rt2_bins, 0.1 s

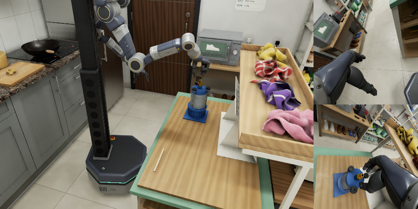R 576 -215 1105, 1 0 -100, 81 58 0, 38, tips 15 20 124, 23 73 126, 6 73 125, -10 41 66, -22 39 59. L 191 289 797, 0 0 -100, -96 -29 0, 96, tips 15 12 123, 21 -106 124, 4 -106 125, -13 -107 122, -28 -104 102. Base. Camera 370 -1440 1655, -2 85 -53, 100 4 2

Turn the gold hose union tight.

0 112 129 131 128 128 128 95 128 128 128 128 128 128 128 128 128 128 128 128 128 128 128 128 128 128 128 128 128 0 128 128 128 128 128 128 128 128 128 128 128 128 128 128 128 128 128 128
